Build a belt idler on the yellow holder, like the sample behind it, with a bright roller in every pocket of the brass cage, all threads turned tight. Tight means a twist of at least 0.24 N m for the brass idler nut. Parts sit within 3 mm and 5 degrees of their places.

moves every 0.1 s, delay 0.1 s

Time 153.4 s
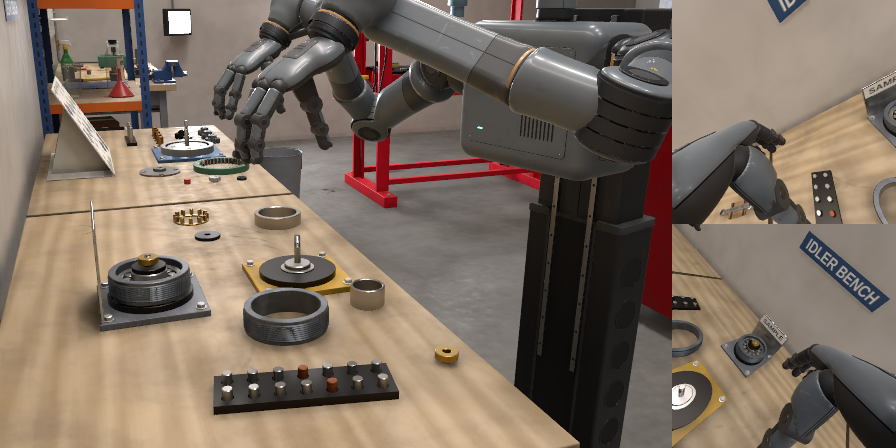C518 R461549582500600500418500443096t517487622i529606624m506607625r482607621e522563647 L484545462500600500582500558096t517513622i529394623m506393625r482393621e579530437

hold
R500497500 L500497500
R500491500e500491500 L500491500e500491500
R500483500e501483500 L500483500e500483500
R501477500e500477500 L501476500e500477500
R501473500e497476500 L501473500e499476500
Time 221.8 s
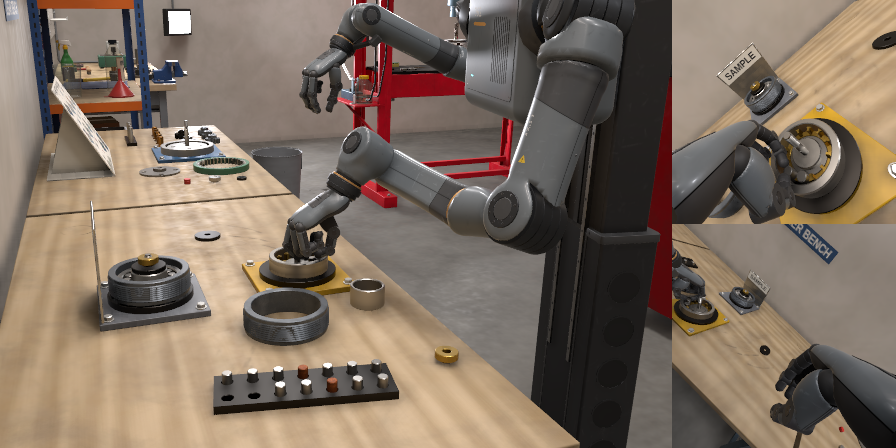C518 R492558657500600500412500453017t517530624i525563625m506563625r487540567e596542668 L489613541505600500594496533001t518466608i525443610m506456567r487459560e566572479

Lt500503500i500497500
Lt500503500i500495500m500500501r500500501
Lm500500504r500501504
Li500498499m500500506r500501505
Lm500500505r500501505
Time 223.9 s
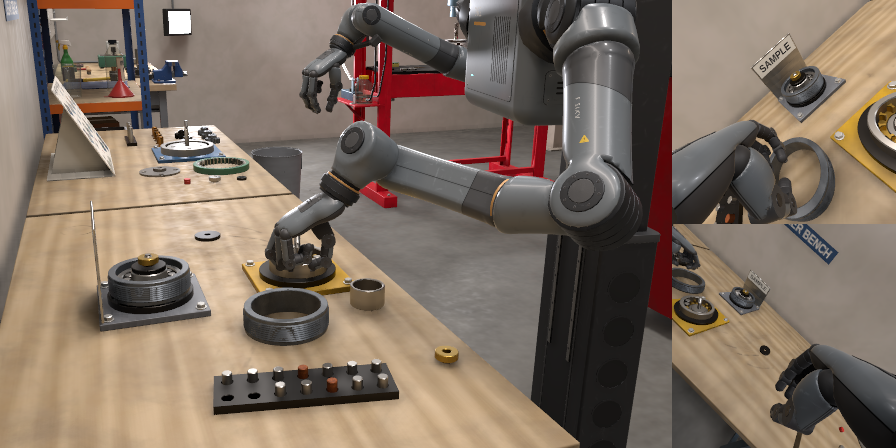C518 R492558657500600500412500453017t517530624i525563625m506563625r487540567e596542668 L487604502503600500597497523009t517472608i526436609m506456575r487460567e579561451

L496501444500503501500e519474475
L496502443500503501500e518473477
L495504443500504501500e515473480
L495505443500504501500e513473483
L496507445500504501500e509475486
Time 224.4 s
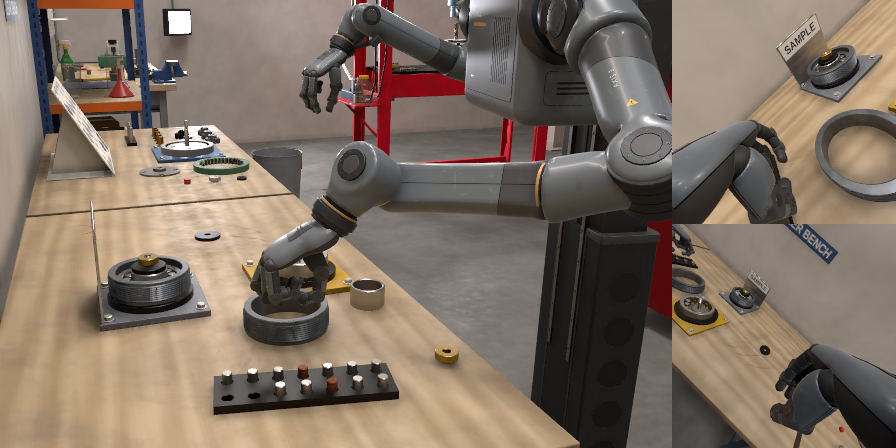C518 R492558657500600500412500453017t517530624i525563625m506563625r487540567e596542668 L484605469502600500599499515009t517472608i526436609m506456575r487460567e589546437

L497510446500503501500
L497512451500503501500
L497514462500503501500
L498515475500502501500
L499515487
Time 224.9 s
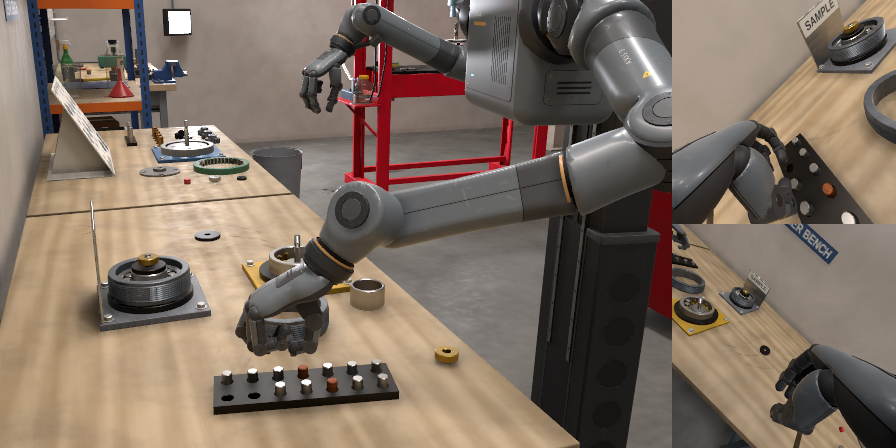C518 R492558657500600500412500453017t517530624i525563625m506563625r487540567e596542668 L482611444500600500600500509009t517472608i526436609m506456575r487460567e591536432

L499512495
L500507499
hold
hold
hold
L499504501500501500500
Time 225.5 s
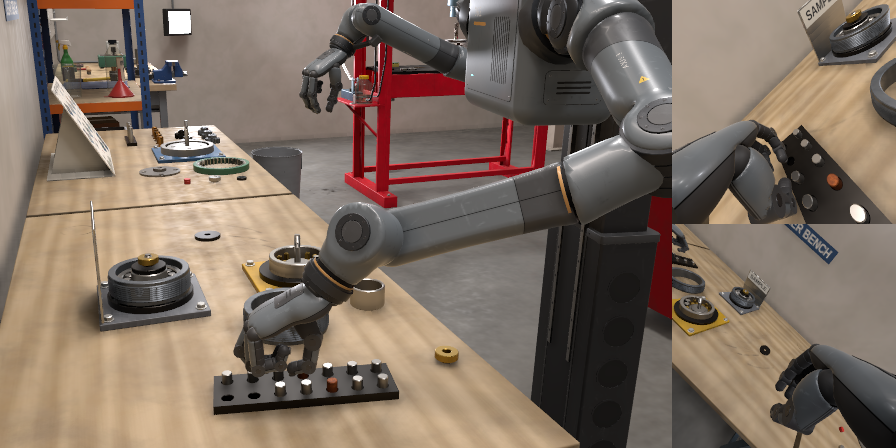C518 R492558657500600500412500453017t517530624i525563625m506563625r487540567e596542668 L482615442500600500600500509009t517472608i526436609m506456575r487460567e590538433

L499509502
L500511502
L500511501
L500508500
L500505500
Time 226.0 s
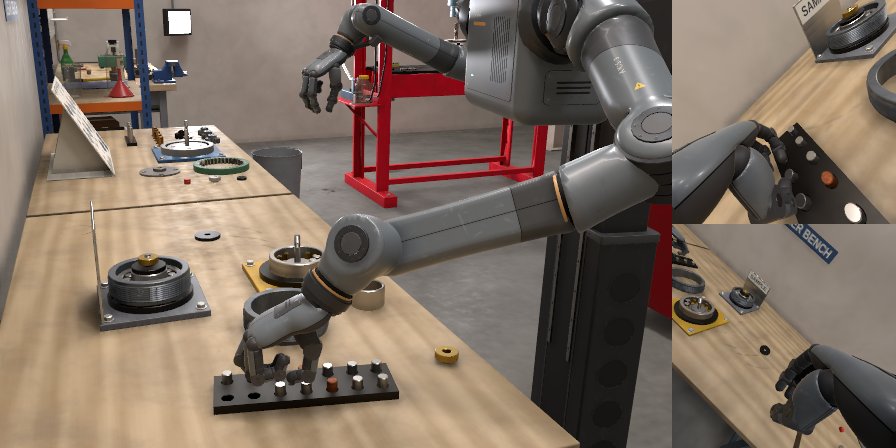C518 R492558657500600500412500453017t517530624i525563625m506563625r487540567e596542668 L482619443500600500600500508009t517472608i526436609m506456575r487460567e590541434

hold
hold
Lt501497500i500502500
Lt500495500i499505500
hold
Li500505500
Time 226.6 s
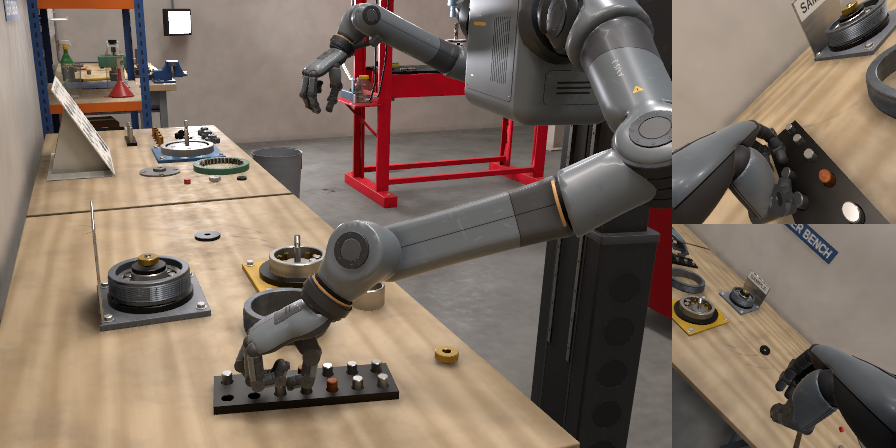C518 R492558657500600500412500453017t517530624i525563625m506563625r487540567e596542668 L482621443500600500600500508006t517470608i525438609m506456575r487460567e589542435

Li499505500
Lt500504500i499505500
Lt500502500i500501500
Lt501498499i500501499m500500499r500500499
Lm500500497r500500497
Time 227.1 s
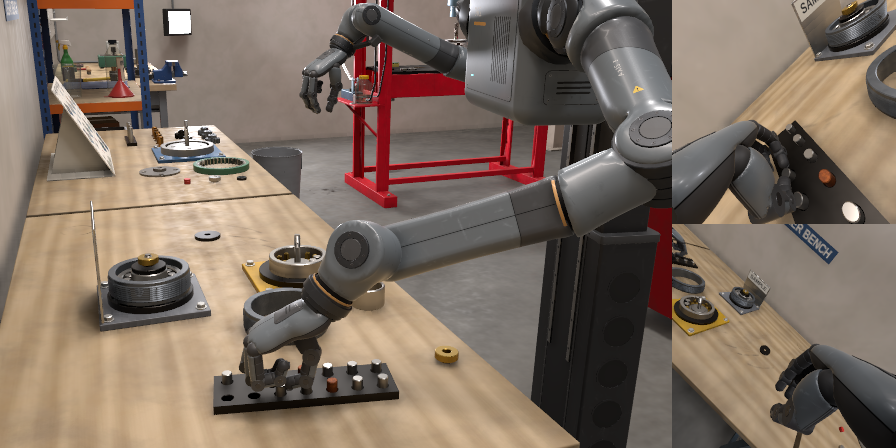C518 R492558657500600500412500453017t517530624i525563625m506563625r487540567e596542668 L482620443500600500600500508003t517470608i525444609m506456575r487460567e590542435

Lt501496499i500503499
Lm500500497r500500497
Lm500500497r500500497
Lm500500497r500500497
L500499500m500500497r500499498
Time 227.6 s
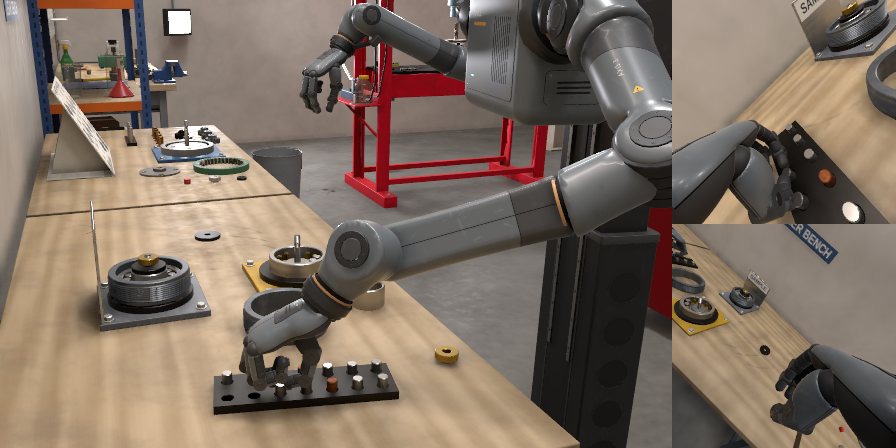C518 R492558657500600500412500453017t517530624i525563625m506563625r487540567e596542668 L482620443500600500600500508001t517468607i525444609m506456571r487460563e590541435

L500493500r500499498
L500485500
L500475506500499500500t500496499i500504498
L501469515500498500500
L501468528500498500500
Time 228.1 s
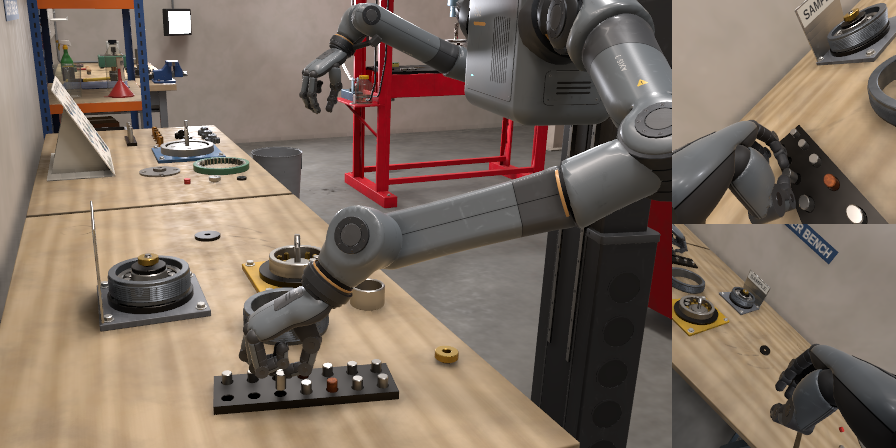C518 R492558657500600500412500453017t517530624i525563625m506563625r487540567e596542668 L482615444500600500600500508001t517468608i525444609m506456568r487459560e591539433

L501472540500498500500
L502479548500498500500e496509504
L502484550500497500500e492514507
L501488551
L501491553500498499500
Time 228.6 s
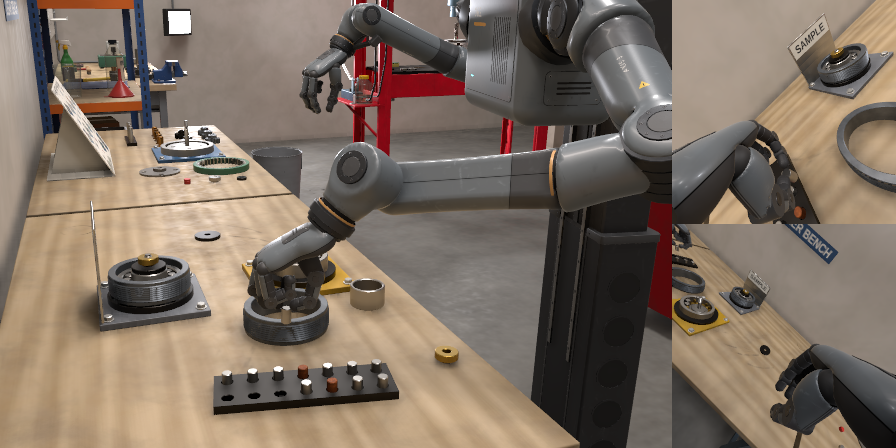C518 R492558657500600500412500453017t517530624i525563625m506563625r487540567e596542668 L483601465499600500599501513001t517468608i525445609m506456568r487459560e590541434

L502494553500498499500
L502495554500498500500
L502497554500498500500
L502498553501498500500
L501500553501498499500e475521526
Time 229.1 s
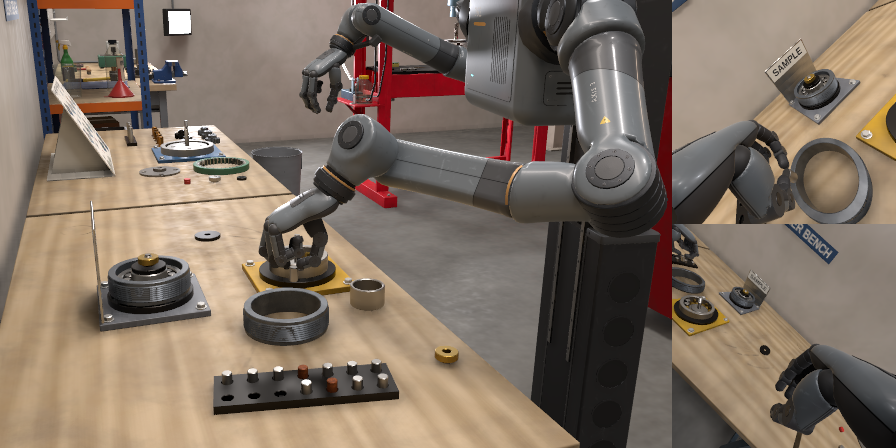C518 R492558657500600500412500453017t517530624i525563625m506563625r487540567e596542668 L483598493500600500598501517001t516468608i525445609m506456568r487459560e581554444

L501502553500497499500e474520529
L502503553500497500500e475519532
L502504553500498500500
L502506551500498500500
L502508547500498500500
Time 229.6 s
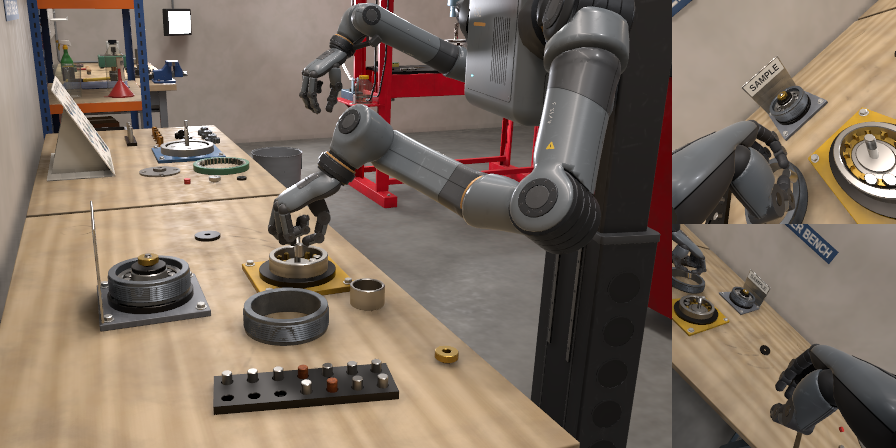C518 R492558657500600500412500453017t517530624i525563625m506563625r487540567e596542668 L484599522500600500597500522001t516468608i525445609m506456568r487459560e568565461

L502510538
L501511527500499500500
L500512514
L500512505
L501509500501500500500
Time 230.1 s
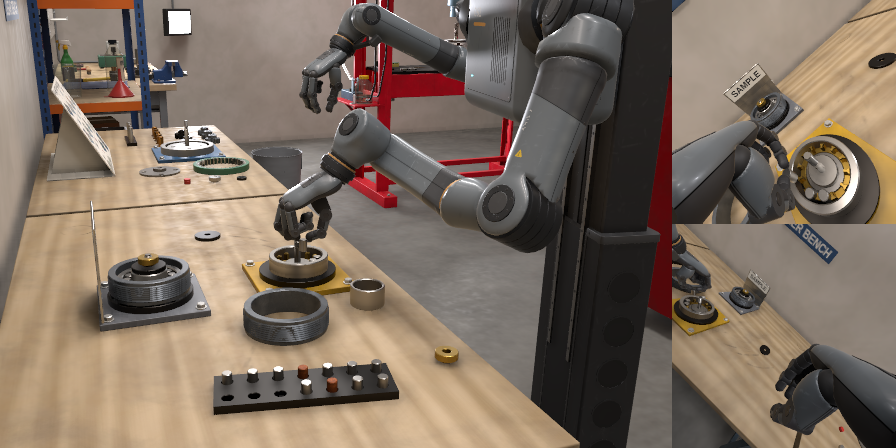C518 R492558657500600500412500453017t517530624i525563625m506563625r487540567e596542668 L485604539500600499597500525001t516468608i525445609m506456568r487459560e562570474

hold
hold
hold
L500501500499500500500
L500502501497500499500e494498502
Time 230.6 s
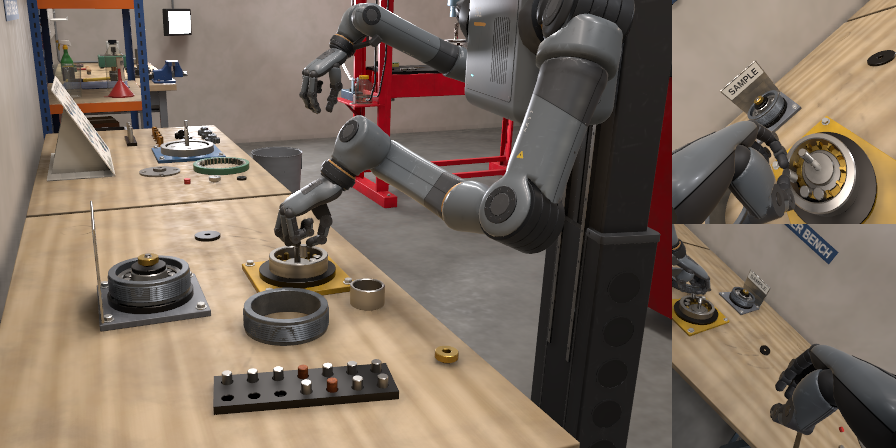C518 R492558657500600500412500453017t517530624i525563625m506563625r487540567e596542668 L485607540500600500597500525001t516468608i525445609m506456568r487459560e563570474

L499504501496500499500e493498503
L499505500497500499500e496499503
L500506500e499500502
L501505500
L501504499
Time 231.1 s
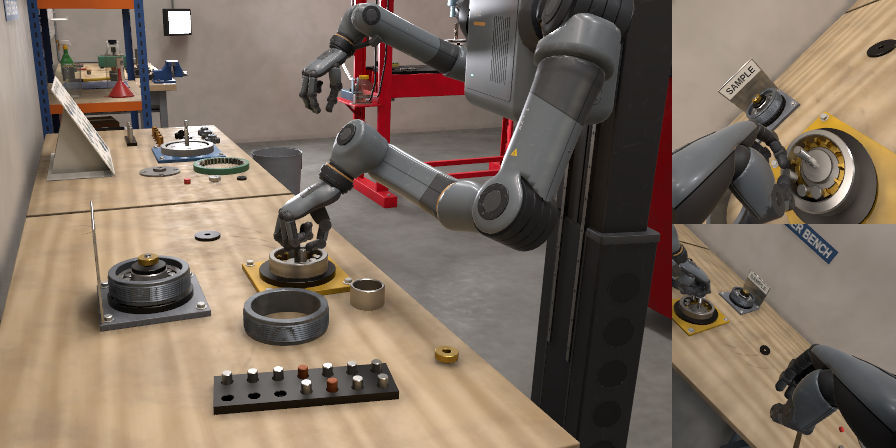C518 R492558657500600500412500453017t517530624i525563625m506563625r487540567e596542668 L485609540501600495597500525001t516468608i525445609m506456568r487459560e561570475

L501504498
L500503499
L500503500
L500503500
L500503500
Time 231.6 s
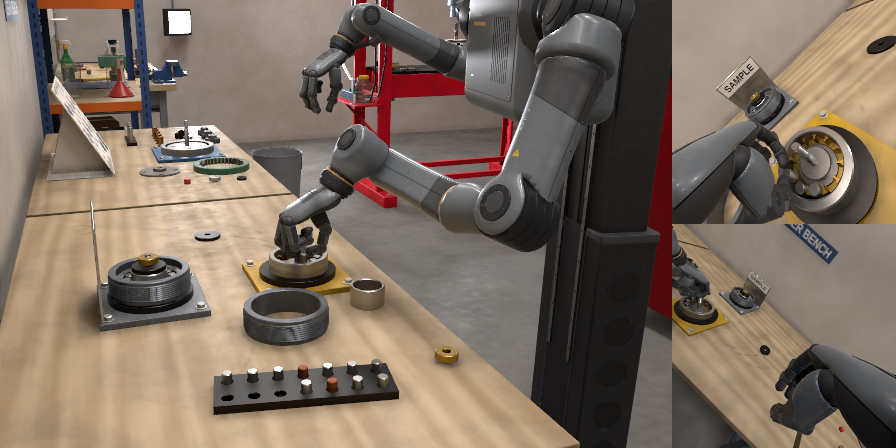C518 R492558657500600500412500453017t517530624i525563625m506563625r487540567e596542668 L485611539501600496597500525001t516468608i525445609m506456568r487459560e562570475

L500503500501500500500
L501503499
L500503499502499501500t502495498i500503499m500499499
L500502500
hold
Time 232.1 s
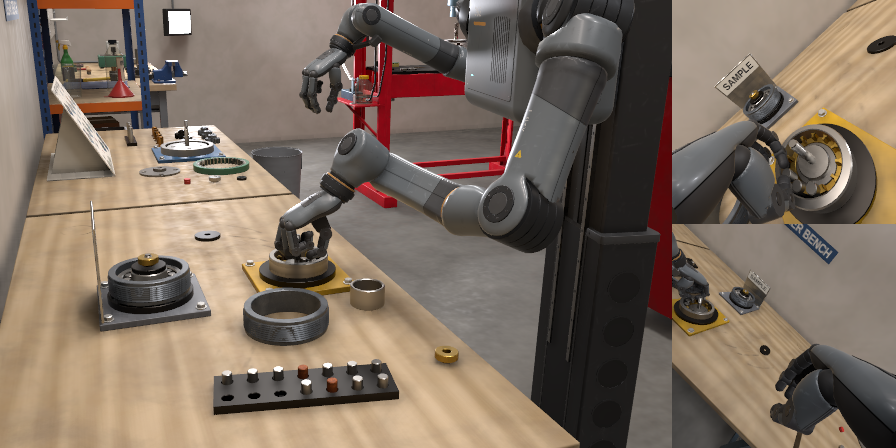C518 R492558657500600500412500453017t517530624i525563625m506563625r487540567e596542668 L485613539501600498597500526001t517468608i525444609m506456567r487459560e563570475

hold
Lt500498499i500502499
Lt499500500i500500499
Lt500501500i500499500
Lt500502500i500498500
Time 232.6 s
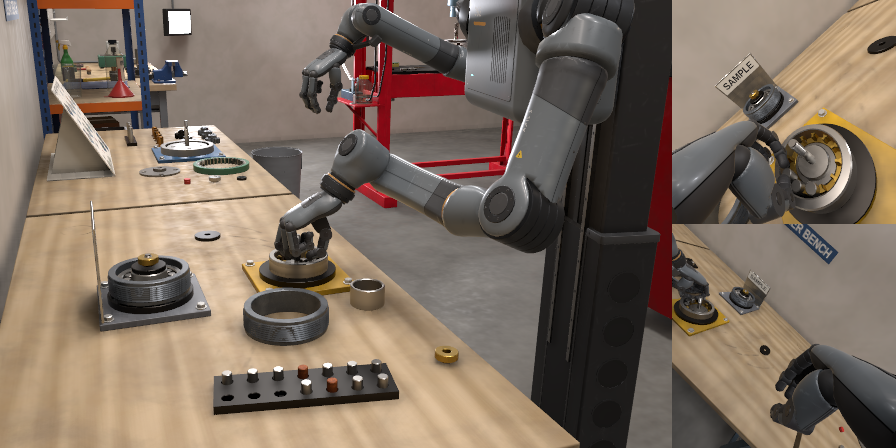C518 R492558657500600500412500453017t517530624i525563625m506563625r487540567e596542668 L485613539501600498597500526001t517468608i525444609m506455567r487459560e563570475

Lt500504500i500496500m500500501r500500501
Lt500503500i500494500m500501504r500501504
Lt500501500m500500505r500501505
Lt500499500m500500505r500501505
Lm500500504r500500503
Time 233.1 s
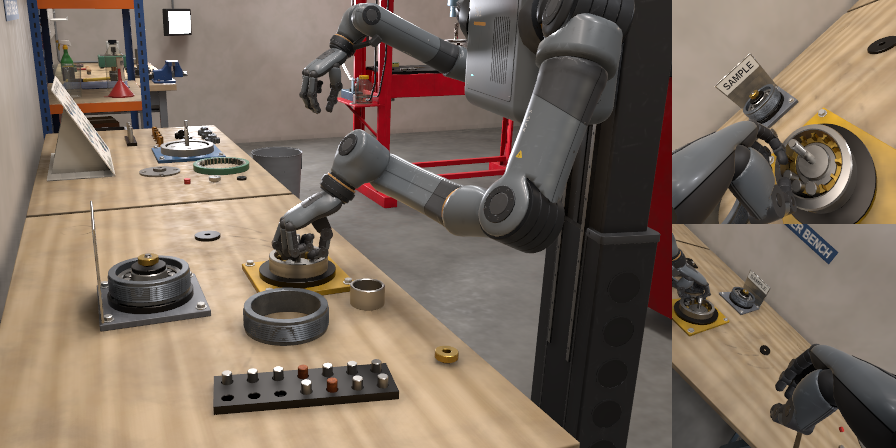C518 R492558657500600500412500453017t517530624i525563625m506563625r487540567e596542668 L485613539501600498597500526007t517471608i525438609m506456571r487460564e563570475

hold
Li500500499m500500502r500500501
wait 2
L500492499t500502499i500498500
L500484496500501500500
L501482484500502500500t500502500
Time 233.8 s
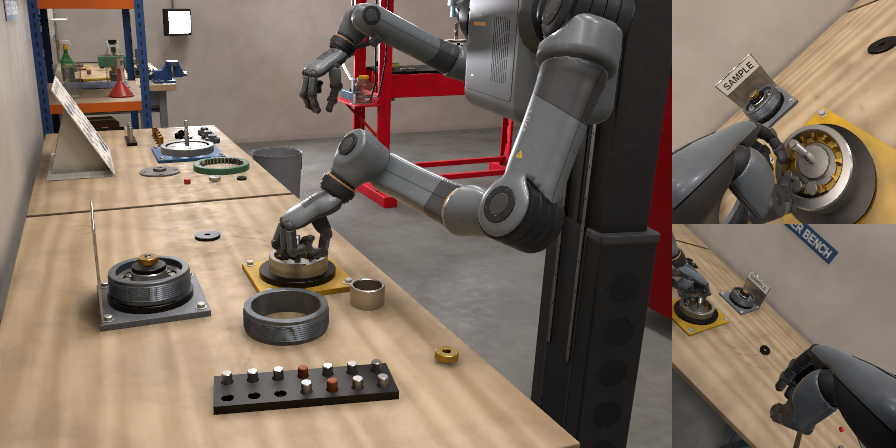C518 R492558657500600500412500453017t517530624i525563625m506563625r487540567e596542668 L485612539501600498597500526007t517470608i525437609m506456575r487460566e563570475

L502485469500503500500e509491472
L503489455500505500500e516486461
L503492447501506500500e522483457
L503494445501506500500e526479458
L503495446500505500500e526476461
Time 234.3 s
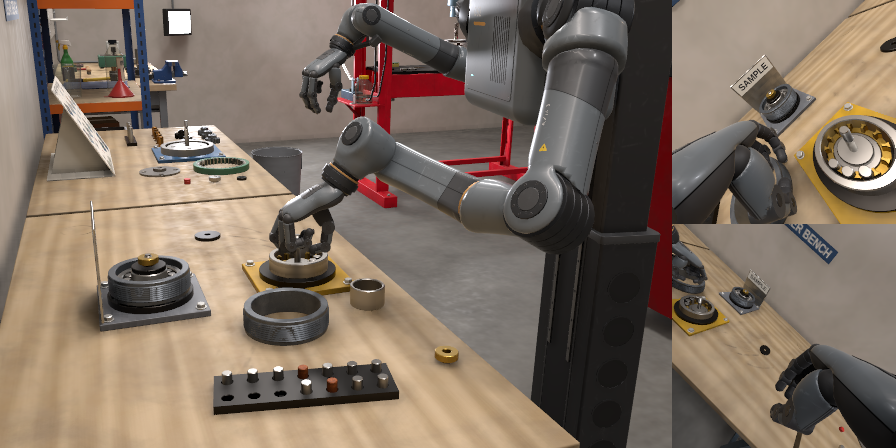C518 R492558657500600500412500453017t517530624i525563625m506563625r487540567e596542668 L486605525500600498598500520010t517472608i526436609m506456575r487460566e570565459

L503497446500505500500e527472464
L503499445500505500500e527469466
L502500444500505500500e526466468
L503502444500506500500
L503503445501506500500
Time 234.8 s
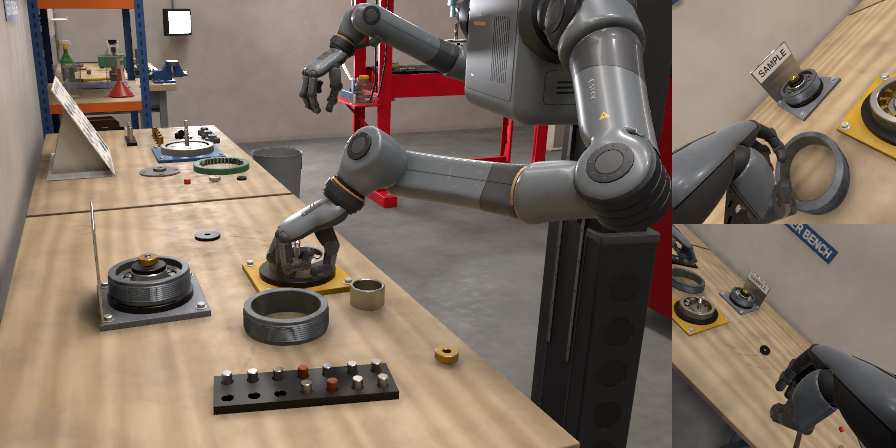C518 R492558657500600500412500453017t517530624i525563625m506563625r487540567e596542668 L487603492500600499600500509010t517472608i526436609m506456575r487460566e584549440

L503503445501505500500
L502505445500505500500
L502507445500505501500
L503510447500505501500
L503513450500505500500e500474492
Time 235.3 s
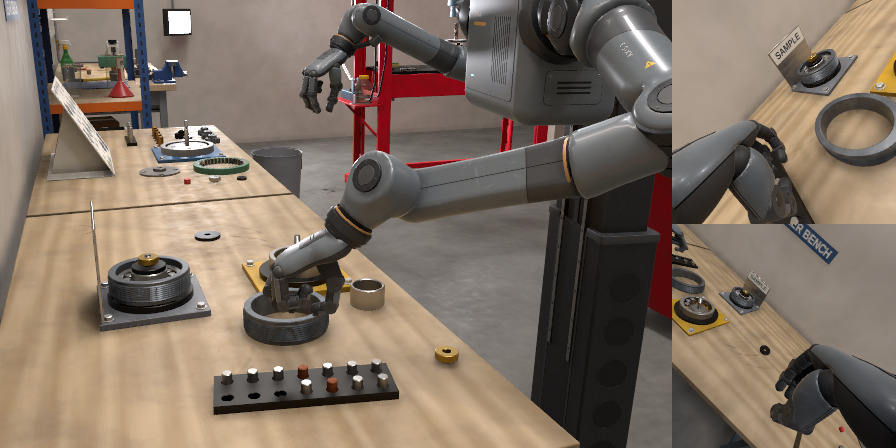C518 R492558657500600500412500453017t517530624i525563625m506563625r487540567e596542668 L489605463500600499600500498010t517472608i526436609m506456575r487460566e593531430

L502515462500504500500e496483495
L501516472500503500500
L501516486
L500513495500501500500
L500508500
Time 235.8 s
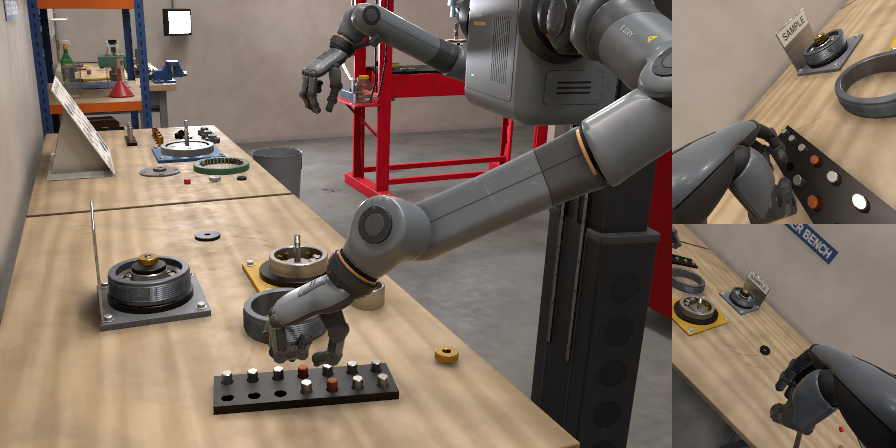C518 R492558657500600500412500453017t517530624i525563625m506563625r487540567e596542668 L490612444500600500600500491010t517472608i526436609m506456575r487460566e592523428

L500503500
hold
hold
L501504500
L501509500
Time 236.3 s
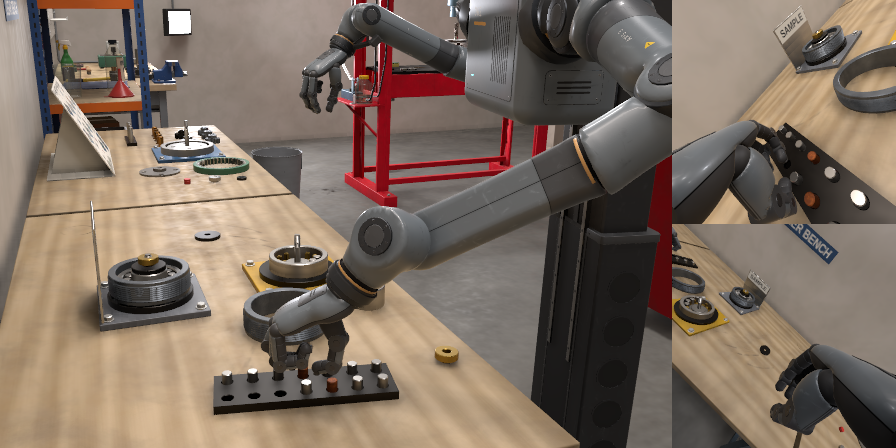C518 R492558657500600500412500453017t517530624i525563625m506563625r487540567e596542668 L490615444500600500600500490010t517472608i526436609m506456575r487460566e592525428

L500511500
L500510500
L500507500
L500505500
hold
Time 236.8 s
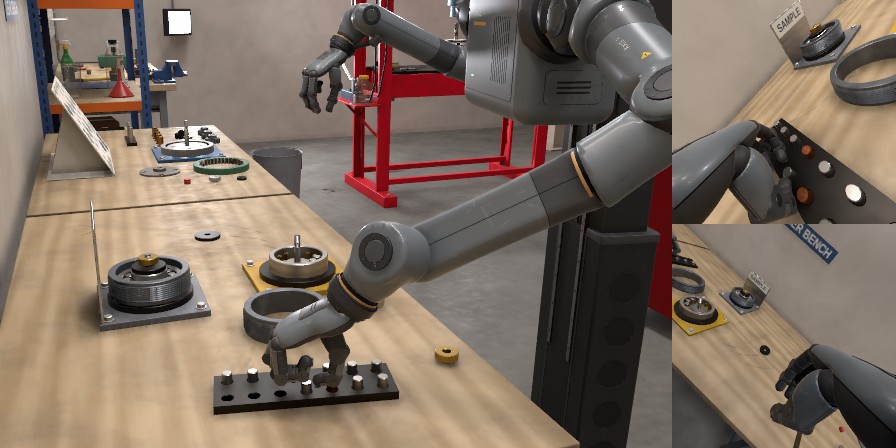C518 R492558657500600500412500453017t517530624i525563625m506563625r487540567e596542668 L490620444500600500600500490010t517472608i526436609m506456575r487460566e591529429

hold
Lt501497500i500503500
L500500500t500495500i499505500
hold
Li500505500
Lt500499500i499505500
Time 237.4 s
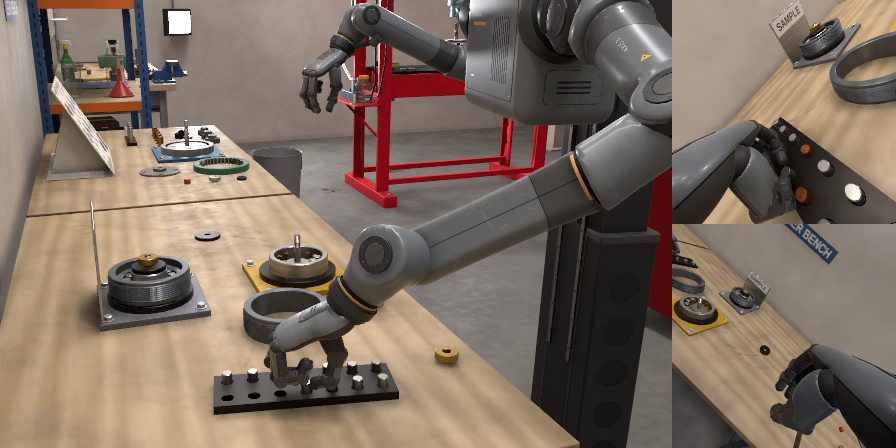C518 R492558657500600500412500453017t517530624i525563625m506563625r487540567e596542668 L490621444500600500600500490003t517468608i525440609m506456575r487460566e591529429

Lt500498500i499505500
Lt501501499i500501499
Lt501499498i500501498m500500497r500500498
Lr500500497
Lt500496499i500503499m500500497
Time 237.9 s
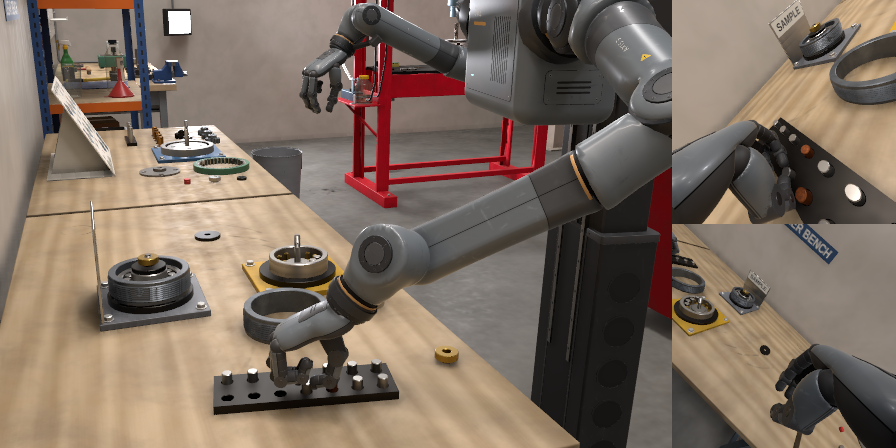C518 R492558657500600500412500453017t517530624i525563625m506563625r487540567e596542668 L490621444500600500600500490002t517468607i525443608m506456574r487460566e591529429

Lm500500497r500500497
Lm500500497r500500497
Lm500500497
L500500500m500500497r500499498
L500493500
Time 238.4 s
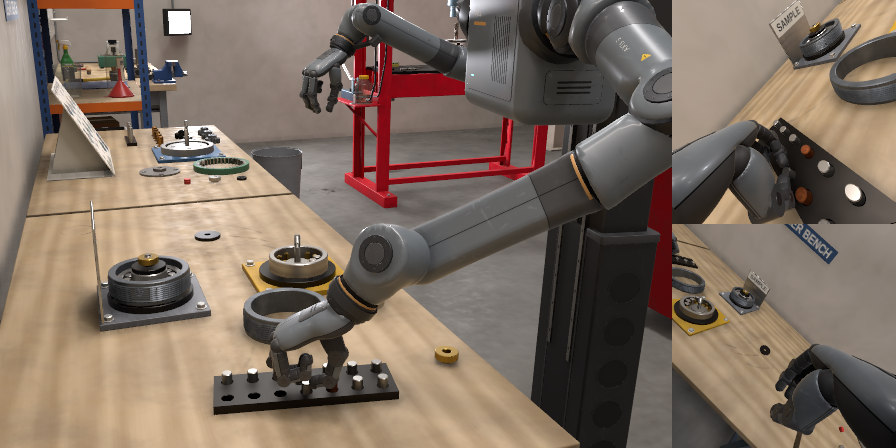C518 R492558657500600500412500453017t517530624i525563625m506563625r487540567e596542668 L490620444500600500600500490001t517467607i525443609m506456569r487460561e591529429

L500485501
L499475506
L499470514
L497468527500501500500
L496472539
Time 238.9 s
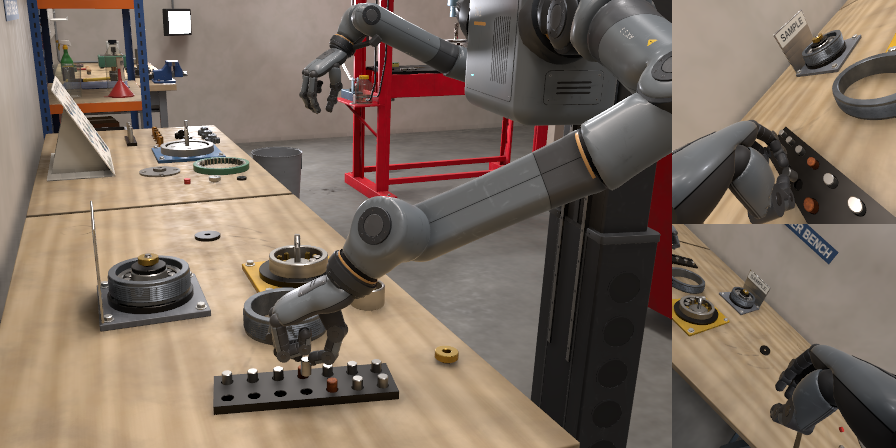C518 R492558657500600500412500453017t517530624i525563625m506563625r487540567e596542668 L490613446500600500600500491001t517467607i525443609m506456567r487459560e592523428

L495477547500502500500
L495483550
L494488552
L494491553500502500500
L495493552
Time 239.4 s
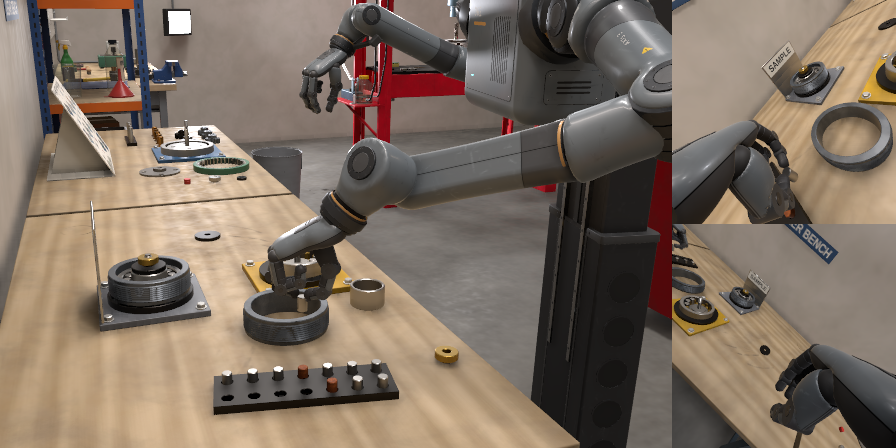C518 R492558657500600500412500453017t517530624i525563625m506563625r487540567e596542668 L487600471499600500599500489001t517467607i525443609m506456567r487459560e589529429

L495495552501502500500
L495497553e475528516
L494498553500502500500
L494499553
L495501553500501500500
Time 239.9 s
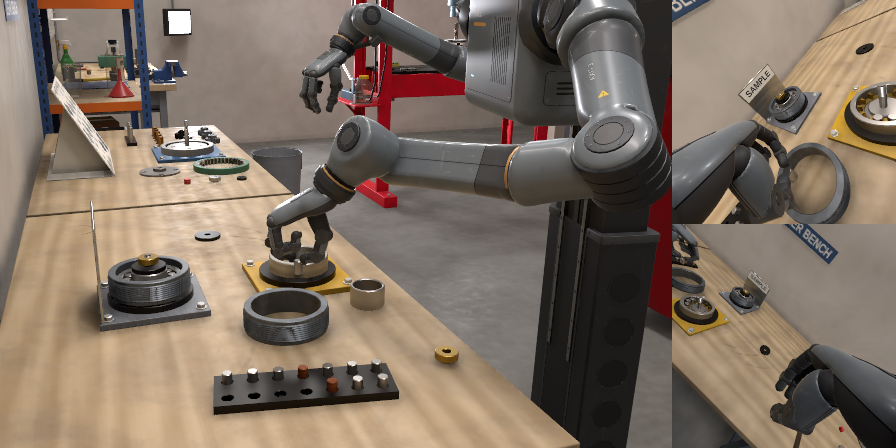C518 R492558657500600500412500453017t517530624i525563625m506563625r487540567e596542668 L484598499499600500599501485001t517467607i525443609m506456567r487459560e577545437

L495503552500501500500
L495504551500502500500
L495506550
L495508547e476514531
L496510537500501500500
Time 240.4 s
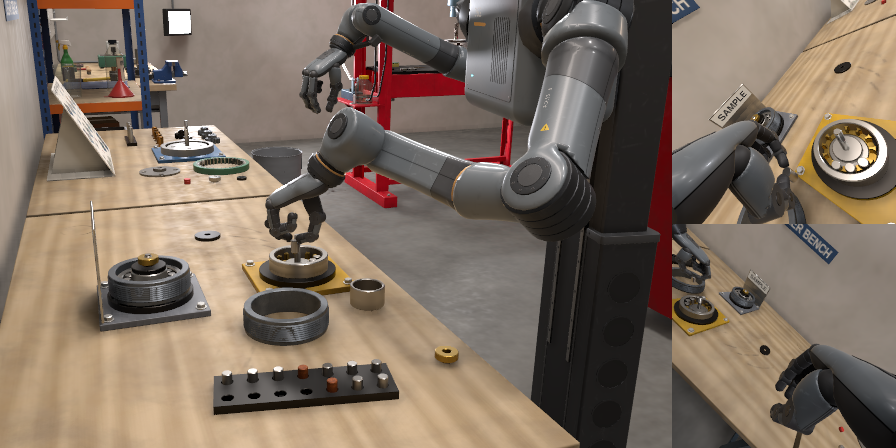C518 R492558657500600500412500453017t517530624i525563625m506563625r487540567e596542668 L481600527500600500599500483001t517467607i525443609m506456567r487459560e563558454

L498511526
L499512514501501500500
L500512505
L501508500
hold
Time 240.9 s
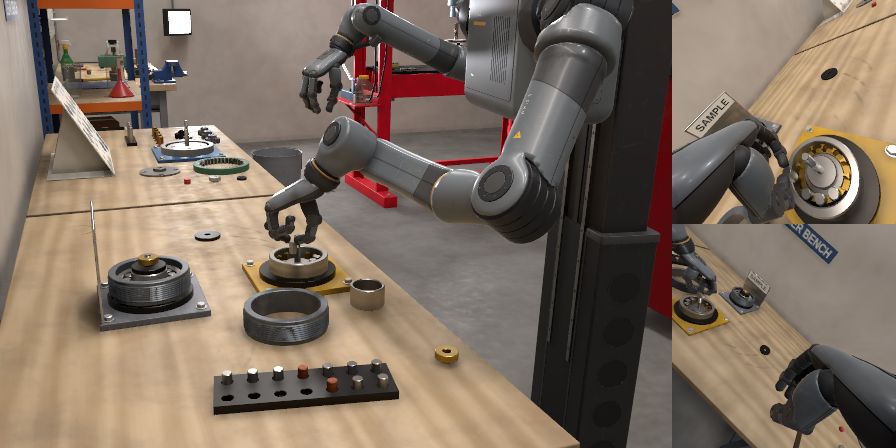C518 R492558657500600500412500453017t517530624i525563625m506563625r487540567e596542668 L480606540500600500598500482001t517467607i525443609m506456567r487459560e558562463

L500500500
hold
hold
L500502500498500501500
L500504500496500501500
L500504501496500501500
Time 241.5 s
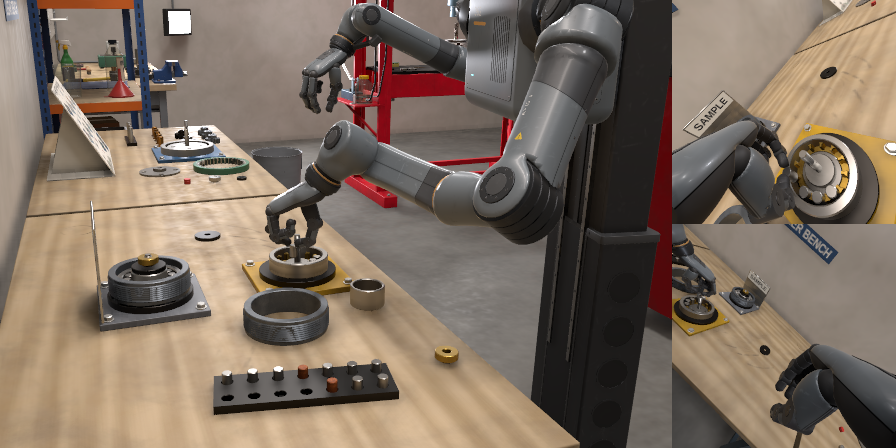C518 R492558657500600500412500453017t517530624i525563625m506563625r487540567e596542668 L480607540500600499598500482001t517467607i525443609m506456567r487459560e558562463

L500505501497500500500
L500506500498500500500
L500505498
L500504497499500500500
L500504497
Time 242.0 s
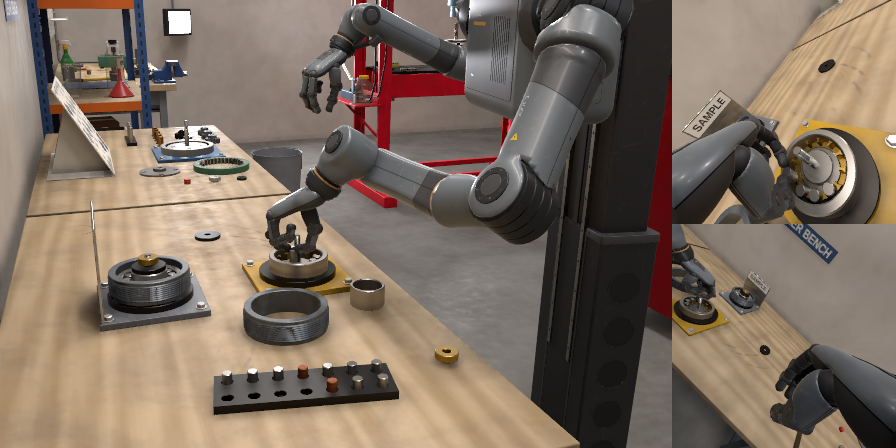C518 R492558657500600500412500453017t517530624i525563625m506563625r487540567e596542668 L480610540499600494598500482001t517467607i525443609m506456567r487459560e558563464

L500503499
L500503500
L500503500
L500503500502500500500
L500503499503500500500
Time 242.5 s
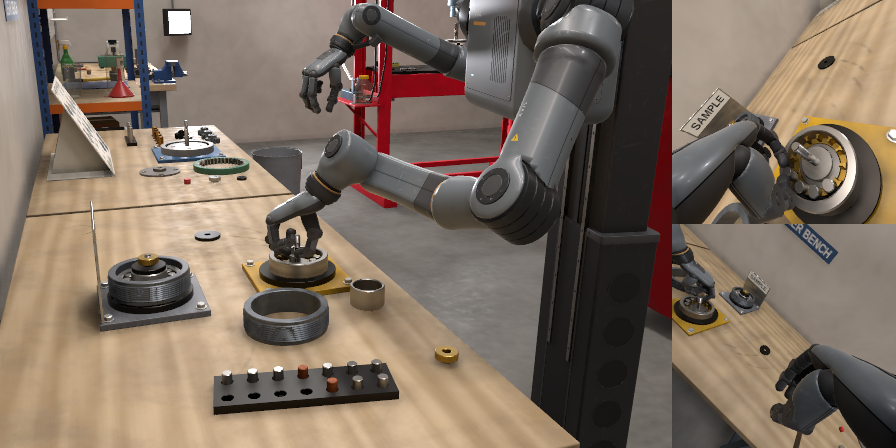C518 R492558657500600500412500453017t517530624i525563625m506563625r487540567e596542668 L480612539499600493598500482001t517467607i525443609m506456567r487459560e558563464

L500504498504500500500
L500504499505500499500
hold
hold
hold
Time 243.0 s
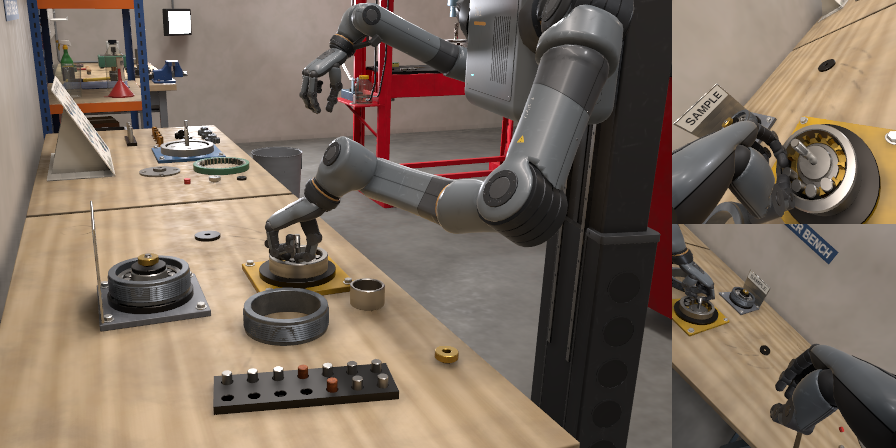C518 R492558657500600500412500453017t517530624i525563625m506563625r487540567e596542668 L480613539500600500598500482001t517467607i525443609m506456567r487459560e560563463

Lt501498499i500502499
Lt500499500i500501500
Lt500501500i500499500
Lt500502500i500498500
Lt500503500i500497500
Li500495500m500500503r500500503
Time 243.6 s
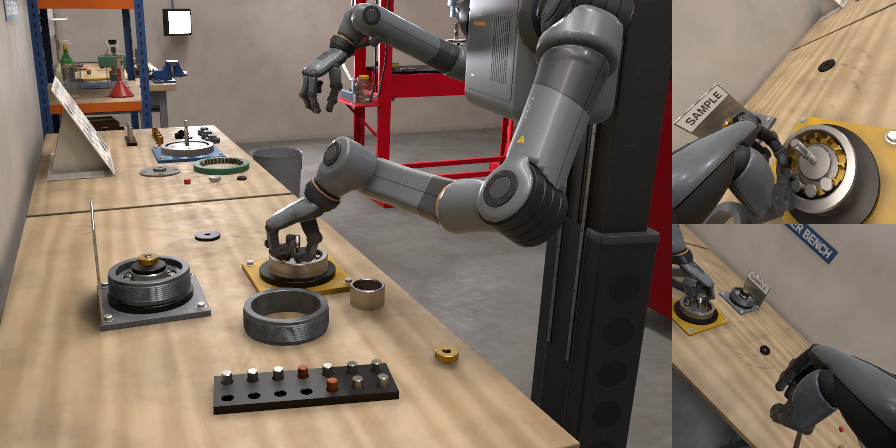C518 R492558657500600500412500453017t517530624i525563625m506563625r487540567e596542668 L480613539500600500598500482002t517468607i525443609m506456567r487459560e560563463

Lm500500505r500501504
hold
Lm500500502
hold
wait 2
L500493499t500502500i500498500m500500501r500500501
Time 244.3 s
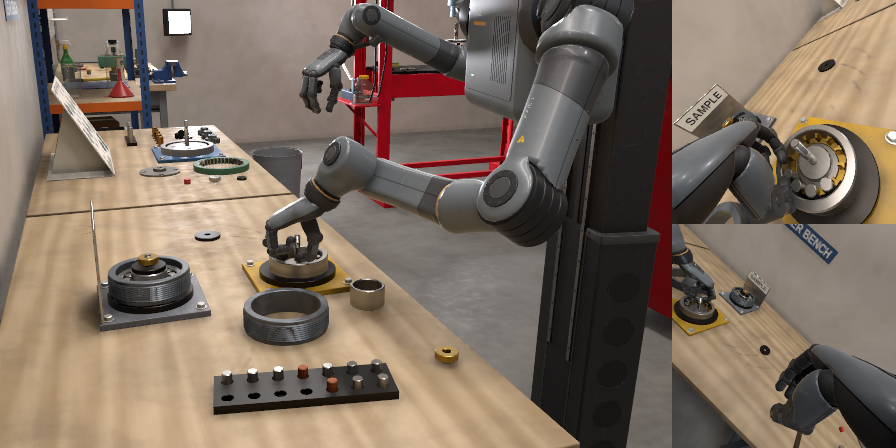C518 R492558657500600500412500453017t517530624i525563625m506563625r487540567e596542668 L480613539500600500598500482007t517470607i525438609m506456572r487460564e560563463

L500486497m500500502r500500502
L498482486500502500500i500498500m500500503
L495484473500504500500t501501500e501484476
L492487459500506500500r500500501
L490491452500507500500
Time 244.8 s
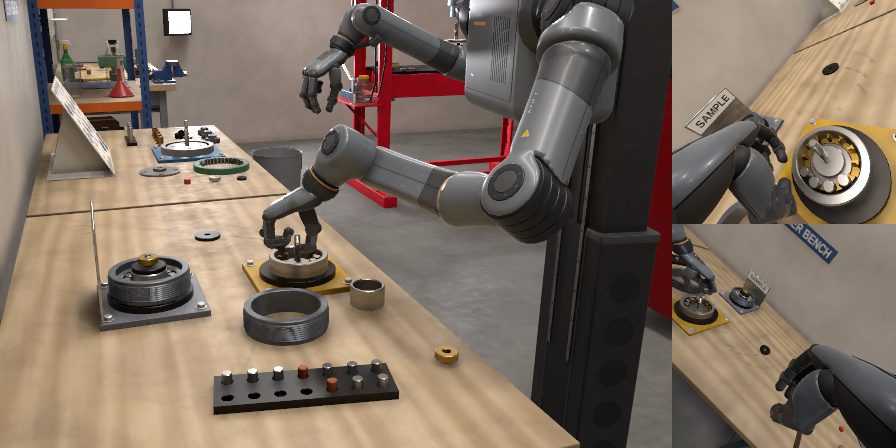C518 R492558657500600500412500453017t517530624i525563625m506563625r487540567e596542668 L479607533500600500598500479010t517472607i526436609m506456574r487460566e560560457

L490494448500507500500
L490496449500507500500
L490497448500507500500
L490498448501507500500
L490500448501507500500e506467478
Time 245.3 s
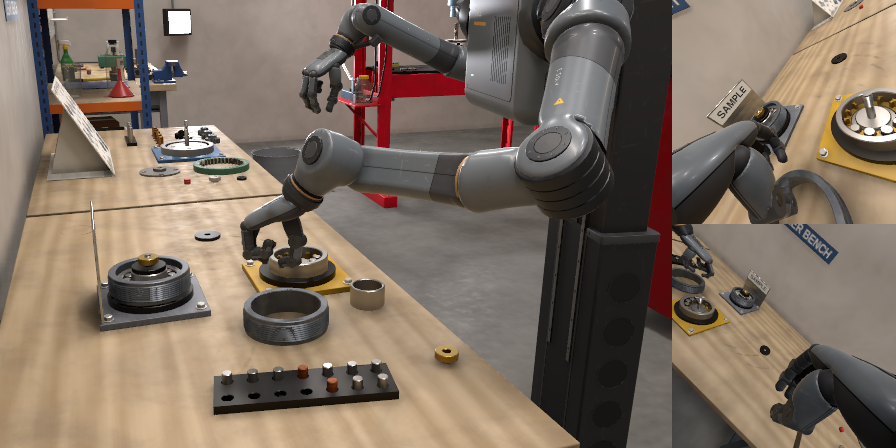C518 R492558657500600500412500453017t517530624i525563625m506563625r487540567e596542668 L474604506500600500594500466010t518472607i526435609m506456575r487460567e566546441

L490501448500507500500
L489502448500507500500
L490503449500507500500
L490505448500506500500
L490507449500506500500
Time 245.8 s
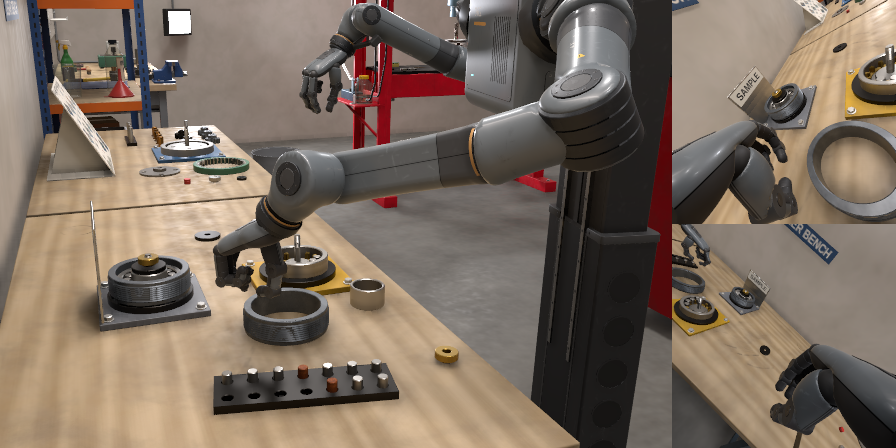C518 R492558657500600500412500453017t517530624i525563625m506563625r487540567e596542668 L468604478500600500589501454010t518472607i526435609m506456575r487460567e567530432

L491509452500507500500
L491512457500507500500
L493514467500505500500
L496515476500504500500
L498514487
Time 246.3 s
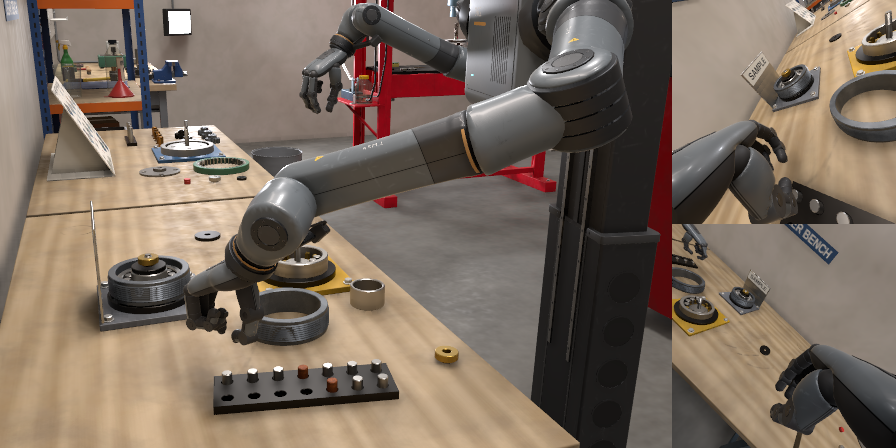C518 R492558657500600500412500453017t517530624i525563625m506563625r487540567e596542668 L463610454499600501583501444010t518472607i526435609m506456575r487460567e563526432

L500513495499501499500
L500508500
L500503500
hold
hold
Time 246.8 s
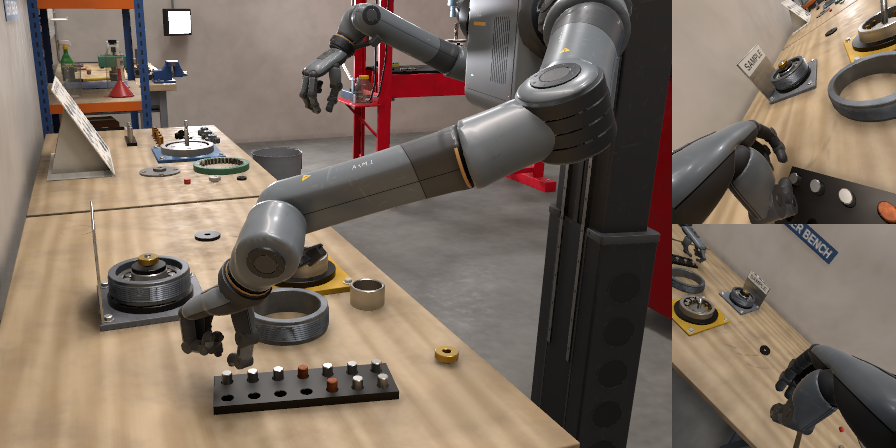C518 R492558657500600500412500453017t517530624i525563625m506563625r487540567e596542668 L463615450500600500582500443010t518472607i526435609m506456575r487460567e561530434

L500505500
L500509499
L500511499
L499510499
L500508500
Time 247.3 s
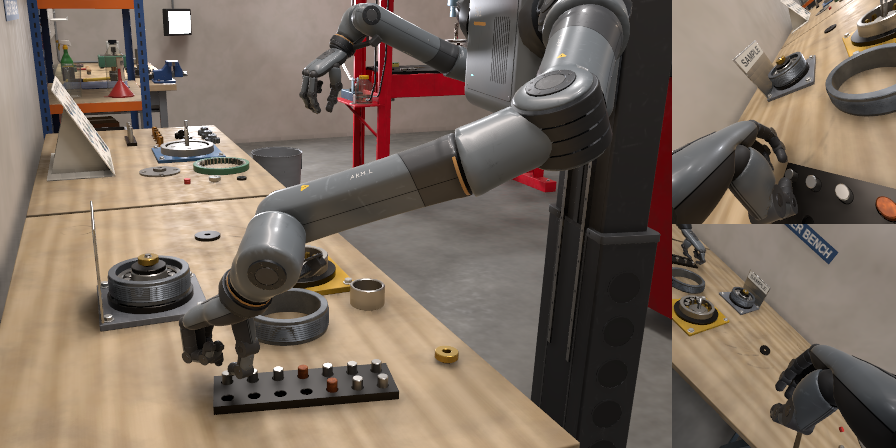C518 R492558657500600500412500453017t517530624i525563625m506563625r487540567e596542668 L463618450500600500582500443010t518472607i526435609m506456575r487460567e561531435

L500505500
hold
hold
Lt500497500i500503500
Lt500495500i500505500
hold
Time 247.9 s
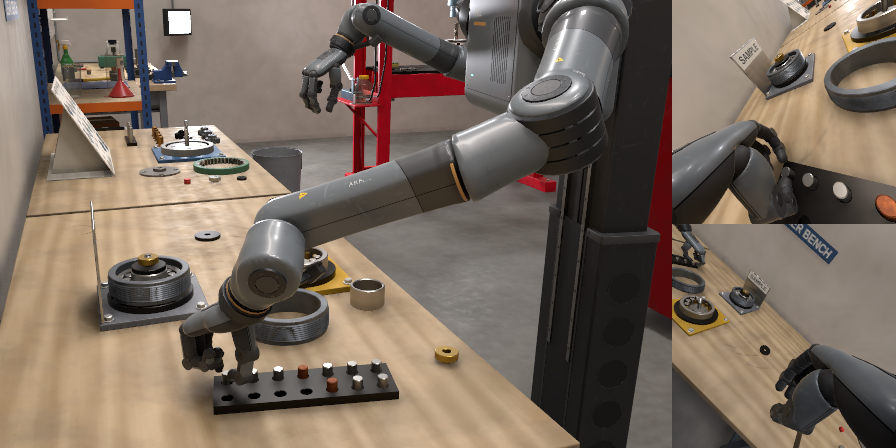C518 R492558657500600500412500453017t517530624i525563625m506563625r487540567e596542668 L463621450500600500582500443008t518471607i525437609m506456575r487460567e560533436

Li500505500
Li500505500
Lt500504500i500505500
Lt500501500i500501500
Lt500498498i500501498m500500498r500500498
